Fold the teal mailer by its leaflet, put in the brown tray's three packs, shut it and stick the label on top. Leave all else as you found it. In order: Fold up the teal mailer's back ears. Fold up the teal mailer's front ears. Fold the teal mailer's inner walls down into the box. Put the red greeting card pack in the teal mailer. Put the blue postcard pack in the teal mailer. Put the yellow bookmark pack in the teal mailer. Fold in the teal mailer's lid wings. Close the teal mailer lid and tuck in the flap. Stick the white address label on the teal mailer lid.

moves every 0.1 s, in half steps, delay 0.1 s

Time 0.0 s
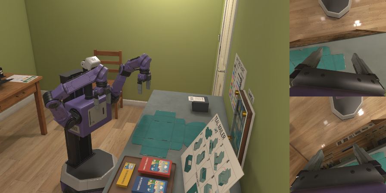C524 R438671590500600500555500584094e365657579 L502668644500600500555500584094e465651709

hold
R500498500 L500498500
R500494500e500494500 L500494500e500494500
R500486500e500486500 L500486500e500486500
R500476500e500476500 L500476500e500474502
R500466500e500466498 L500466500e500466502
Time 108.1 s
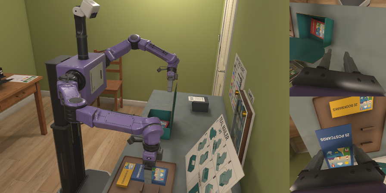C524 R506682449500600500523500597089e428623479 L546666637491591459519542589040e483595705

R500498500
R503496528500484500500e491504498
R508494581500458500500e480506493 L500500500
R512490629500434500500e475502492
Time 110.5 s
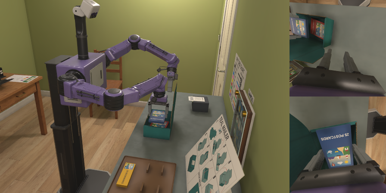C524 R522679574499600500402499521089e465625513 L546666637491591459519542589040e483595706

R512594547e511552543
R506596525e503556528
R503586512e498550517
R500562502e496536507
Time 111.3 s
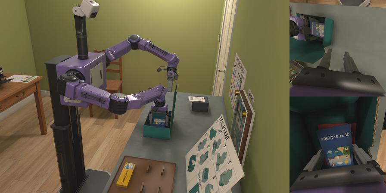C524 R525700585500600500402500521094e468636523 L545666637491591459519542588040e483595706

hold
R500486498
R500460498
R499428494
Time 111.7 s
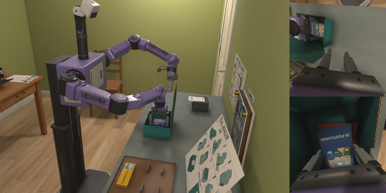C524 R525700585500600500402500521094e468636523 L546666637491591459519542588040e483595706

R497400488e501448481
R491392471500500500472e494448467
R481404449e483456449
R469432417e466468424
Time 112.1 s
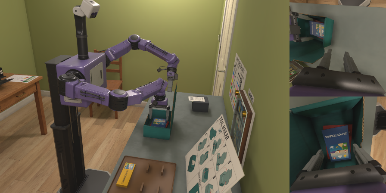C524 R524687583501600500402501521082e468629520 L546666637491591459519542588040e483595706

R454468384e446486400
R444494359500502502500e425498385
R438510344e408506381
R435514341e397506388
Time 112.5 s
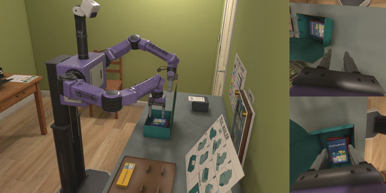C524 R518679567501600500402501521066e460625505 L545666637491591458519542588040e483595706

R433514342e387508396
R433516342e385506412
R433516342e380508423
R435516341
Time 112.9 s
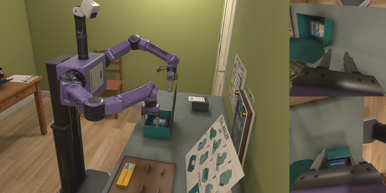C524 R508681541501600501402501522066e443627488 L545666637491591459519542588040e483595706

R433518342
R433516342
R435516341e382492466
R434514343e389494477
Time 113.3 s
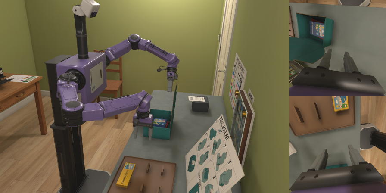C524 R498684516501600501402501522066e422626478 L545666637491591459519542588040e483595706

R436516343
R436514343
R436514343
R445512372
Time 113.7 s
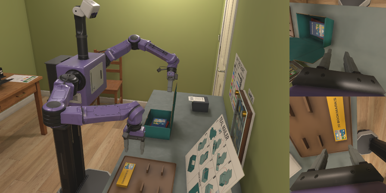C524 R488686490500600501402500522066e405625474 L545666637491591459519542588040e483595706

R465506418498502500500
hold
hold
R500500498
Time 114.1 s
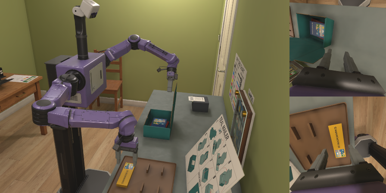C524 R480687473500600500403500522066e397623474 L545666637491591459519542589040e483595706

hold
R500506500
R499530504
R498556507500502500500
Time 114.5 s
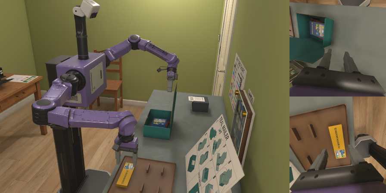C524 R480688473500600500403500523066e397623474 L545666637491591459519542588040e483595706

R498568507
R497568505
R499558502500502500500
R498550500
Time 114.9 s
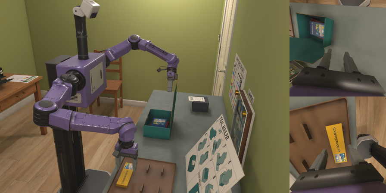C524 R480697474500600500403500524066e398625474 L545666637491591459519542588040e483595706

R500532500
hold
hold
hold
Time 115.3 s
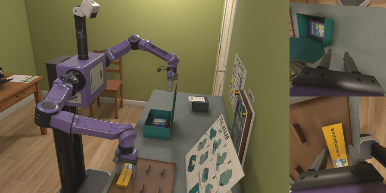C524 R480704474500600500403500524066e399626474 L545666637491591459519542588040e483595706

R500500500500500500473
hold
hold
hold
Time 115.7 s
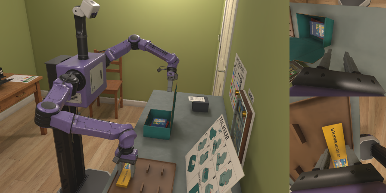C524 R480704474500600500403500524049e399626474 L545666637491591459519542588040e483595706

R500494500
R500466500
R500432500
R500406502
R499402502
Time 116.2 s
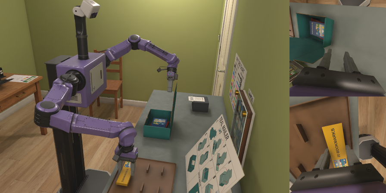C524 R480700474500600500403500524049e398625474 L546666637491591459519542589040e483595706

R498428500
R500460500
R500486500
hold
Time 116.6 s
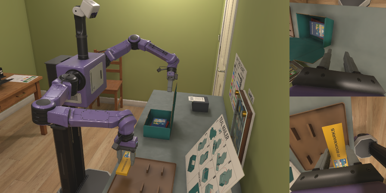C524 R480687474500600500403500524049e396623474 L545666637491591459519542588040e483595706

hold
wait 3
R500500498
hold
R500500498
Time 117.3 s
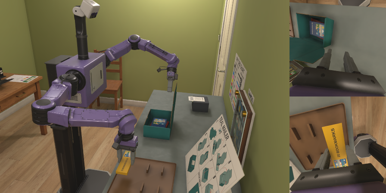C524 R480686474500600500403500524049e397623474 L545666637491591459519542588040e483595706

hold
hold
R527492549
R554484598500498500500
R575478640e587516503 Le500500500
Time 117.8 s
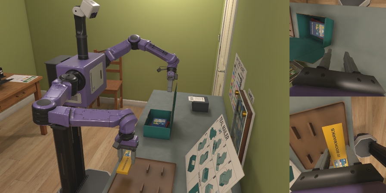C524 R482686477500600500403500524049e397623474 L545666636491591459519542589040e483595706

R582474653e603518509
R583474656500498500500e614518517
R582474655e622514527
R582474655501498498500
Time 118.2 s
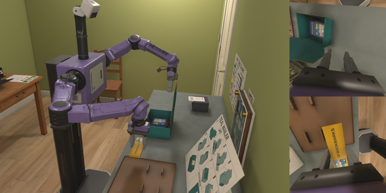C524 R495682502499600500403499523049e413625475 L546666637491591459519542589040e483595706

R582474655501498498500
R580476655
R574480655e622492568
R563486651e614496576
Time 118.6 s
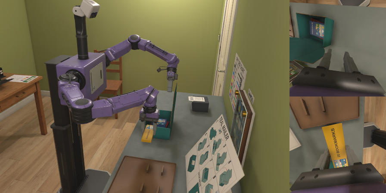C524 R508678527500600500402500522049e434625482 L545666637491591459519542589040e483595706

R552494648e603500581
R543498646e588498581
R537504645e584500588
R532508644e577498592
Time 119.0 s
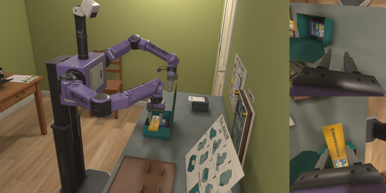C524 R517677551499600500402500522049e452625495 L545666637491591459519542589040e483595706

R531512641e570500596
R528526629e559510594
R524544612e547522587
R517568582e529538567
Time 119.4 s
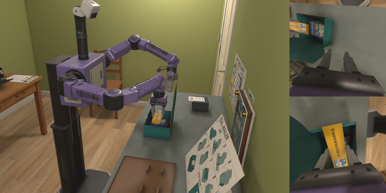C524 R522680574499600500402500522049e464625511 L545666637491591459519542588040e483595706

R512586555e517548549
R507588529e505550530
R503580514e501544518
R501554504
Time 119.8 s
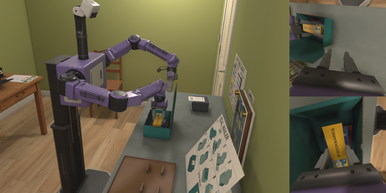C524 R524692583500600500402500522049e468631521 L545666637491591459519542589040e483595706

R500528500500498500517
hold
hold
hold
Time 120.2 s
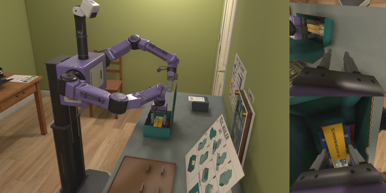C524 R524698584500600500402500521066e468635522 L545666637491591459519542588040e483595706

R500496498
R499474496
R499448494
R497416488e500460484
R495396479502502500484e495452472 L500496500500504498510
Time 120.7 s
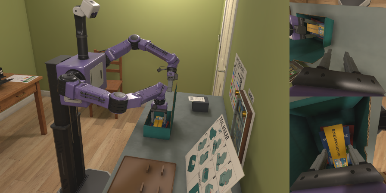C524 R524694583500600500402500521066e468633521 L546666637491591459519542588040e483595706

R490392459504502499500 L503482495502524491500
R484400436508504498500 L506466492501546481500
R476412413512506499500e453462411 L509452487504564474500
R472422398516508498500e441474406 L509446485503572470500
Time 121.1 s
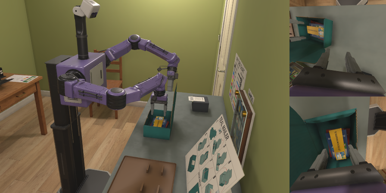C524 R523678578501600502403501522066e466625514 L546664637491591460530541586050e484595705

R468428390516508500500e432484402 L511446485502574468500
R470430388516508498500e423484408 L511446487502574468500
R476430388516506498500e429484423 L511450487505574470500
R489430389514504499500e432484435 L512454483505574472500
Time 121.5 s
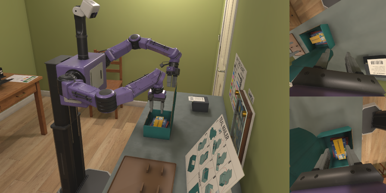C524 R518665561503599511404500527050e455621499 L548655634491593465568531566050e485594702

R509430390512500499500e452482458 L513466470508576473500e521496460
R531432395508496500500e477480481 L513480455511576477500e528500446
R553442414504494501500e506480507 L516496440515576480500e531506428
R569456439499492502500e535478532 L518506432518574481500
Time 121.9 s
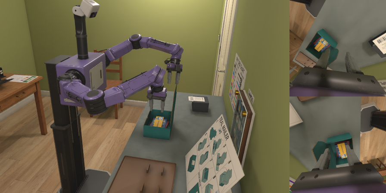C524 R519654543504598518404499527050e447618490 L550649630492596472594517531050e488593697

R588484480491492504500e564480564 L518514425520574482500
R596506513483492506500e583484592 L517516428518572483500
R572514525485494506500 L512512448514552488500
R542510520 L507506471
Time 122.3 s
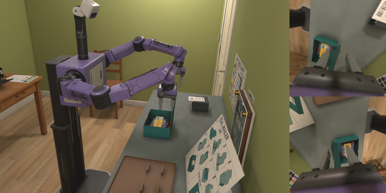C524 R531649537501599516403497523050e455615499 L552650618493599486599506491050e493594682

hold
L497498497
hold
hold
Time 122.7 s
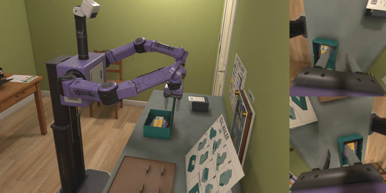C524 R537651539499599512402497522050e460614505 L553651615494599490598504479050e495595677

hold
hold
R502500501 L500500502
L500500500
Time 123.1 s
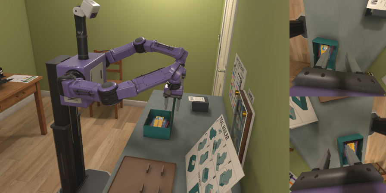C524 R537651539499599512402497522050e460615505 L554651615494599490598503479050e495595677

hold
hold
hold
Le505514505
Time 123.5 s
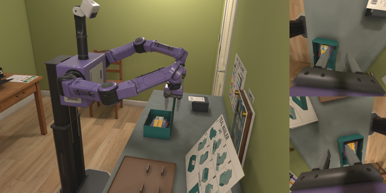C524 R537651539499599512402497522050e460615505 L554651615494599490598503479050e495595677

Le509530510
Le512542514
Le513546511
Le511548512
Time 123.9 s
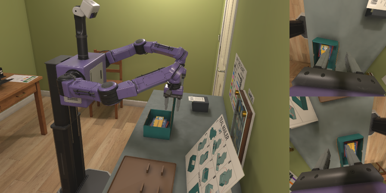C524 R537651539500599512402497522050e460615505 L553651615494599490598503479050e496598678

Le510544508
hold
hold
hold
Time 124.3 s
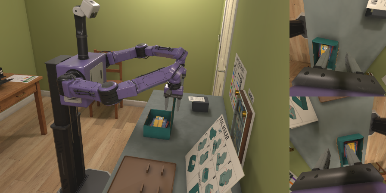C524 R537651539500599512402497522050e460614505 L554651615494599490598503479050e498605679

hold
hold
R499520502 L498518499500502498500
R497538505500500498500 L497536495
R497556505 L494554493499502496500
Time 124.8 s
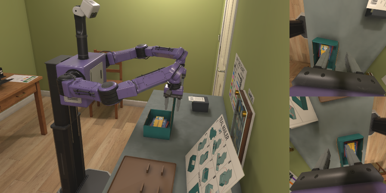C524 R537651539500599512402497522050e460615505 L554651615495599490598503479050e498606680

R497556505499500496500e490534486 L496556493
R497540505 L497540495
R497522503
L498506499
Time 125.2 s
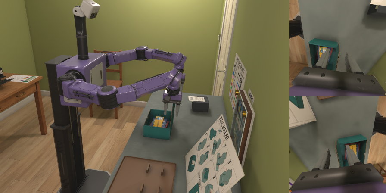C524 R537660540501599511402499522050e459619503 L553660614496599490597502478050e498610681

R500500500500500500470 L498502500500500498470
R500500500
hold
hold
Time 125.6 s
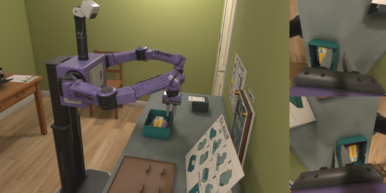C524 R536661540501599511402499522020e459620503 L553661614497599489597501478021e498610681

hold
R500500500500500500480 L500500500500500500480
hold
hold
